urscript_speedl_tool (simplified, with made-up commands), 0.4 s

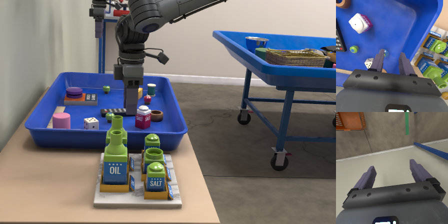R -307 274 1823, 0 100 0, 10 0 -100, 94. L -77 336 973, 1 100 0, 22 -1 -97, 42. Base. Camera 441, 3 33 94, 100 -8 0

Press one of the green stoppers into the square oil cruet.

right: speedl(in_tool([0.000, 0.000, 0.000, 0.00, 0.00, 0.00]), a=5)
right: rq_move(0)
left: speedl(in_tool([-0.064, -0.229, 0.028, 0.01, -0.02, -0.21]), a=5)
left: rq_move(142)
set_base([0.000, 0.000, 0.000])
